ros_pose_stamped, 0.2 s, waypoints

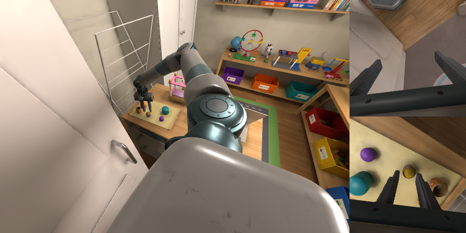R 550 -557 823, 0 0 -100, 95 32 0, 39. L 140 580 1177, 0 0 -100, -86 50 0, 128. Base. Head -65 50. Camera 85 -70 1506, 27 -58 -77, -91 -42 0
right_pose: {position: {x: 0.5503, y: -0.5566, z: 0.8225}, orientation: {x: 0.583, y: 0.813, z: 0.000, w: 0.000}}
right_gripper: {position: 0.0392}
left_pose: {position: {x: 0.1403, y: 0.5801, z: 1.1770}, orientation: {x: -0.499, y: 0.867, z: 0.001, w: 0.000}}
left_gripper: {position: 0.1280}
base: {forward: 0.0000, left: 0.0000, turn_left: 0.000}
head: {pan: -1.136, tilt: 0.874}

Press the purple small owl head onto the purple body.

right_pose: {position: {x: 0.5073, y: -0.5594, z: 0.8557}, orientation: {x: 0.583, y: 0.813, z: -0.001, w: 0.000}}
right_gripper: {position: 0.0562}
left_pose: {position: {x: 0.1399, y: 0.5802, z: 1.1772}, orientation: {x: -0.499, y: 0.867, z: 0.001, w: 0.000}}
base: {forward: -0.0003, left: -0.0001, turn_left: 0.000}
head: {pan: -1.135, tilt: 0.874}
